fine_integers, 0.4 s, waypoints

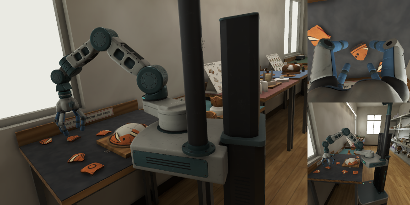R 627 3 60, -2 1 -100, 95 31 -2, 86, tips 0 -52 157, 52 0 157, 0 53 157, -52 0 158. Base. Camera -217 678 371, 47 -86 -22, -88 -45 -11
62679,268,6012,-18291,-25224,72,8604,0,-5249,15719,5234,0,15723,0,5255,15713,-5249,0,15764,0,0,0

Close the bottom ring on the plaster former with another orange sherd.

63655,640,5801,-18503,-25512,131,8622,0,-5245,15723,5266,0,15727,0,5319,15729,-5295,0,15750,9,0,0
